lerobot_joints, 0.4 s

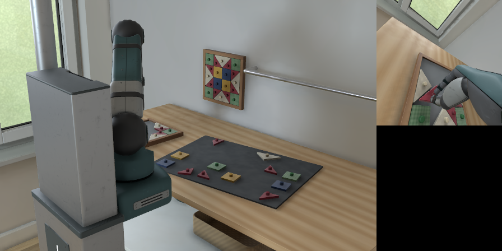R joints -53 45 88 14 -9, 440 529 59, 4 -10 -99, 49 87 -7, 0, tips 15 34 124, 16 54 125, 6 43 69. Torso joints 572. Base. Camera -555 -965 710, 61 71 -34, 76 -65 0
{"j1.pos": -53.4, "j2.pos": 45.1, "j3.pos": 87.6, "j4.pos": 14.2, "j5.pos": -8.7, "grip.pos": 0, "thumb_x.pos": 15.3, "thumb_y.pos": 34.5, "thumb_z.pos": 124.2, "index_x.pos": 16.3, "index_y.pos": 54.1, "index_z.pos": 125.2, "middle_x.pos": 6.2, "middle_y.pos": 43.3, "middle_z.pos": 69.2, "t1.pos": 572.4, "forward.pos": 0.0, "left.pos": 0.0, "turn_left.pos": 0.0}

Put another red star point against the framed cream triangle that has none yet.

{"j1.pos": -53.8, "j2.pos": 48.8, "j3.pos": 80.8, "j4.pos": 22.8, "j5.pos": -15.2, "grip.pos": 0, "thumb_x.pos": 15.8, "thumb_y.pos": 37.7, "thumb_z.pos": 123.5, "index_x.pos": 16.6, "index_y.pos": 50.9, "index_z.pos": 124.2, "middle_x.pos": 6.2, "middle_y.pos": 43.2, "middle_z.pos": 69.0, "t1.pos": 572.4, "forward.pos": 0.0, "left.pos": 0.0, "turn_left.pos": 0.0}
